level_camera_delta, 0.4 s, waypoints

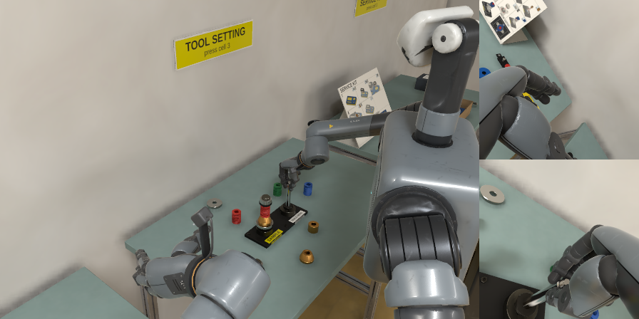R 178 829 1259, 3 100 8, -53 -5 85, 5, tips 17 35 123, 24 56 124, 6 57 125, -14 43 56. L -107 498 566, -3 30 95, 89 -42 16, 96, tips 17 13 122, 29 -106 123, 6 -107 125, -18 -107 121. Base. Camera 1807, 0 50 87, 100 -1 0

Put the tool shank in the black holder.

R500497500500500500503t500499500i500502500m500502500r500500500 L500500500 B500500500
